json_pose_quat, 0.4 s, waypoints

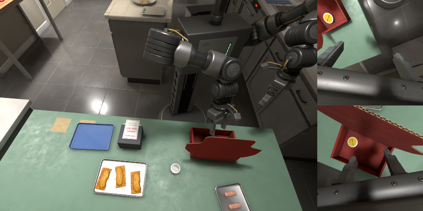R 543 -134 229, 35 4 -93, 32 -94 8, 60. L 453 130 298, 0 0 -100, -57 82 0, 110. Base. Camera 807 -470 866, -57 13 -81, 21 98 2
{"right": {"position": [0.543, -0.134, 0.229], "rotation": [0.010, 0.969, 0.168, 0.180], "gripper": 0.060}, "left": {"position": [0.453, 0.130, 0.298], "rotation": [0.001, 0.301, -0.954, 0.001], "gripper": 0.110}, "base": [0.000, 0.000, 0.000]}

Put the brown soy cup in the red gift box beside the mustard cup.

{"right": {"position": [0.523, -0.277, 0.205], "rotation": [-0.016, 0.917, 0.380, 0.118]}, "left": {"position": [0.453, 0.129, 0.298], "rotation": [0.001, 0.301, -0.954, 0.000]}}
